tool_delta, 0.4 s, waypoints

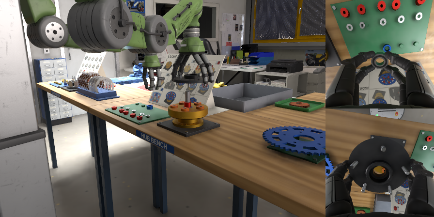R 104 137 977, 1 100 -1, -72 1 70, 126, tips 19 -74 145, 18 73 146, -18 73 146, -18 -74 146. L -58 208 1252, -1 100 0, -46 0 89, 21, tips 19 18 146, 18 -18 146, -18 -19 146, -18 19 146. Base. Camera 1183, -1 25 97, 100 3 0

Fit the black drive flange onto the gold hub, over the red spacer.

R487530516499500499491t499529505i501453505m501454505r500550506 L500500500500500500485t499490496i500516494m500515494r500484494 B500500500
